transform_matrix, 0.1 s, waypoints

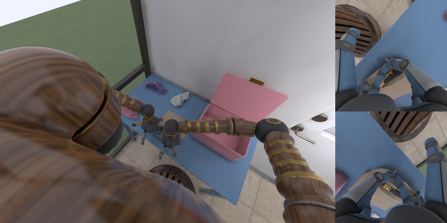R 312 174 841, 0 0 -100, 0 100 0, 0, tips 0 1 177, 121 0 175, 0 20 177, -116 0 177. L 314 337 841, 0 0 -100, 0 100 0, 0, tips 0 1 177, 115 0 177, 0 -19 177, -115 0 177. Base. Head 35 58. Camera 91 44 1685, 43 30 -85, 57 -82 0
right matrix: -1.000 0.000 -0.002 0.312 0.000 1.000 0.001 0.174 0.002 0.001 -1.000 0.841; gripper: 0.000; thumb: 0.000 0.001 0.177; index: 0.121 0.000 0.175; middle: 0.000 0.020 0.177; ring: -0.116 0.000 0.177
left matrix: -1.000 0.002 -0.004 0.314 0.002 1.000 0.002 0.337 0.004 0.002 -1.000 0.841; gripper: 0.000; thumb: 0.000 0.001 0.177; index: 0.115 0.000 0.177; middle: 0.000 -0.019 0.177; ring: -0.115 0.000 0.177
base: 0.000 0.000 0.000
head: 0.612 1.012

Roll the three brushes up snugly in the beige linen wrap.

right matrix: -1.000 0.000 -0.001 0.317 0.000 1.000 0.001 0.172 0.001 0.001 -1.000 0.843; thumb: 0.000 0.004 0.175; index: 0.120 0.000 0.176; middle: 0.000 0.012 0.173
left matrix: -1.000 0.001 -0.004 0.318 0.001 1.000 0.001 0.336 0.004 0.001 -1.000 0.843; thumb: 0.000 -0.003 0.174; index: 0.116 0.000 0.177; middle: 0.000 -0.012 0.174; ring: -0.116 0.000 0.177
head: 0.611 1.012
